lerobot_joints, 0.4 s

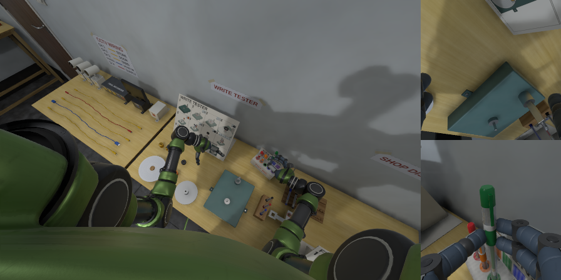R joints 30 -8 89 74 -94 1, 514 -225 187, 86 40 -33, 42 -91 0, 8, tips 0 -13 145, 12 13 146, -12 12 147. L joints 7 -2 94 61 -89 112, 441 113 145, -15 -40 -90, 39 -86 31, 126, tips 0 75 145, 12 -74 147, -12 -74 147. Torso joints 789. Base. Camera 97 17 977, 48 13 -87, 26 -97 0
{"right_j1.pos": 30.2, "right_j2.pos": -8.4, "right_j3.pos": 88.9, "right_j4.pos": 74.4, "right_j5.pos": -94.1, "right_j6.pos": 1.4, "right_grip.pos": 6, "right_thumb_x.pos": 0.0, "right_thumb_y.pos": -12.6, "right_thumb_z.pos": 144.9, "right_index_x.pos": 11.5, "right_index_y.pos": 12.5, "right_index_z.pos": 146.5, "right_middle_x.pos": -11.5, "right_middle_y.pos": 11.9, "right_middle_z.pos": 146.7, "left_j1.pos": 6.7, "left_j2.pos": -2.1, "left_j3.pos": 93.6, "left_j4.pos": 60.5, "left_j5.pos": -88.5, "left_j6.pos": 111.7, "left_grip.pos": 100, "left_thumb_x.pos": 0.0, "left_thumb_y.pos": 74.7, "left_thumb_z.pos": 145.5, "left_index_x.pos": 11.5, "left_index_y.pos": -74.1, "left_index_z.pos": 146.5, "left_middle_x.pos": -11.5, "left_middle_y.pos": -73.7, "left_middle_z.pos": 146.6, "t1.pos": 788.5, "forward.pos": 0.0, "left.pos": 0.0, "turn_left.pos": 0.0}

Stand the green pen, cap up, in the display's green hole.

{"right_j1.pos": 29.6, "right_j2.pos": -6.2, "right_j3.pos": 80.9, "right_j4.pos": 75.5, "right_j5.pos": -93.7, "right_j6.pos": -7.4, "right_grip.pos": 0, "right_thumb_x.pos": 0.0, "right_thumb_y.pos": -6.7, "right_thumb_z.pos": 142.7, "right_index_x.pos": 11.5, "right_index_y.pos": 7.8, "right_index_z.pos": 144.7, "right_middle_x.pos": -11.5, "right_middle_y.pos": 6.6, "right_middle_z.pos": 144.2, "left_j1.pos": 6.7, "left_j2.pos": -2.1, "left_j3.pos": 93.6, "left_j4.pos": 60.6, "left_j5.pos": -88.5, "left_j6.pos": 111.7, "left_grip.pos": 100, "left_thumb_x.pos": 0.0, "left_thumb_y.pos": 74.4, "left_thumb_z.pos": 145.9, "left_index_x.pos": 11.5, "left_index_y.pos": -74.1, "left_index_z.pos": 146.5, "left_middle_x.pos": -11.5, "left_middle_y.pos": -73.6, "left_middle_z.pos": 146.6, "t1.pos": 788.6, "forward.pos": -0.2, "left.pos": -0.1, "turn_left.pos": 0.0}
